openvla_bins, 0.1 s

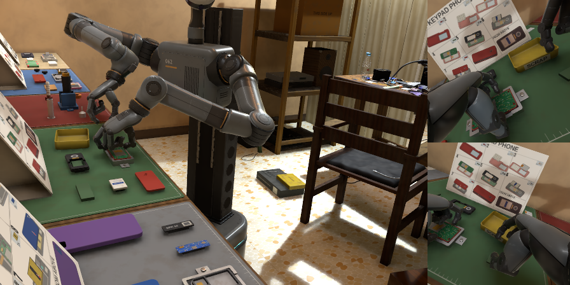R -360 -74 1273, 13 99 6, -89 14 -44, 18, tips 18 23 117, 26 71 121, 6 45 63, -14 43 56. L -292 23 1158, -12 89 43, 86 -12 49, 27, tips 17 -17 108, 27 -77 109, 6 -44 75, -13 -40 66. Base. Camera 450, 6 -94 -34

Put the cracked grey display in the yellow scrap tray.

128 128 128 128 128 128 51 128 128 128 128 128 128 128 128 128 128 128 128 128 129 128 128 128 128 72 128 128 128 128 128 128 128 128 128 128 128 128 128 128 128
